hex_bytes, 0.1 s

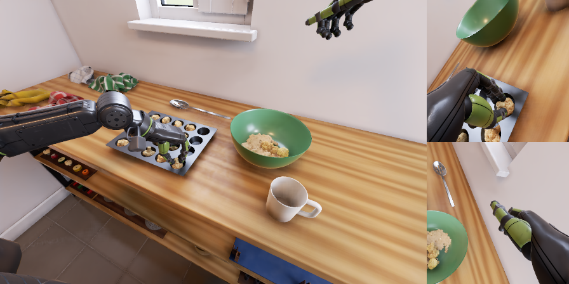R 288 103 460, 1 100 -1, -25 1 97, 0, tips 64 96 80, 23 81 105, 5 84 111, -13 78 105, -32 69 91. L -113 397 360, 0 100 -1, -87 -1 -49, 11, tips 15 -34 124, 24 -58 125, 6 -62 125, -10 -43 56, -22 -42 51. Base. Head 15 42. Camera 437, 0 67 74, 100 0 0

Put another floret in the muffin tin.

800800800800800800FFF8008008008008008008008008008008008008008008007FF7F57DB800800800BF580080080080080080080080080080081481580080180E800800800800800
